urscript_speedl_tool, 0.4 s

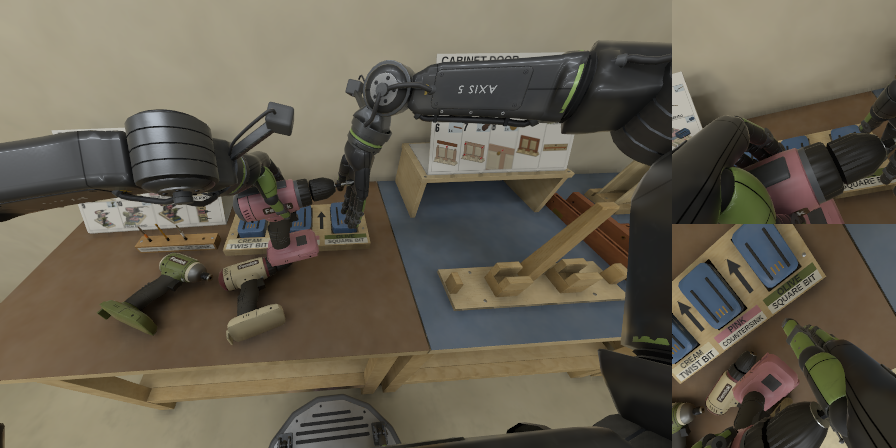R -41 287 355, -83 50 -24, 46 86 21, 29, tips 56 104 74, 26 143 97, 4 154 102, -18 145 97, -40 123 85. L -96 275 334, 36 92 17, 28 7 -96, 44, tips 10 -14 124, 20 -74 125, 3 -72 125, -14 -71 122, -29 -76 110. Base. Camera 540, 0 71 70, 100 0 0

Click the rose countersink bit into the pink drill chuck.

speedl(in_tool([-0.004, -0.013, 0.012, 0.00, 0.00, 0.00]), a=5) # right
rq_move(177) # right
set_thumb([0.000, 0.000, 0.000]) # right
set_index([0.000, 0.000, 0.000]) # right
set_middle([0.000, 0.000, 0.000]) # right
set_ring([0.000, 0.000, 0.000]) # right
set_little([0.000, 0.000, 0.000]) # right
speedl(in_tool([0.000, 0.000, 0.000, 0.00, 0.00, 0.00]), a=5) # left
rq_move(178) # left
set_thumb([0.000, 0.000, 0.000]) # left
set_index([0.000, 0.000, 0.000]) # left
set_middle([0.000, 0.000, 0.000]) # left
set_ring([0.000, 0.000, 0.000]) # left
set_little([-0.002, -0.004, 0.000]) # left
set_base([0.000, 0.000, 0.000])
